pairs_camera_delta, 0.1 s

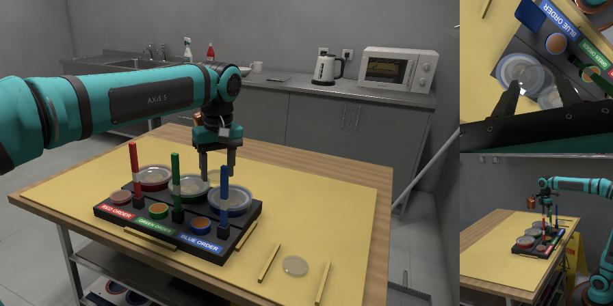R -31 50 759, -2 91 41, -91 15 -38, 57. Camera 527, 2 -91 -41

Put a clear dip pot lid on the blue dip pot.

position x=-35 y=+15 z=-44 rotation rx=-0.2 ry=+0.0 rz=+0.2 grip=-2
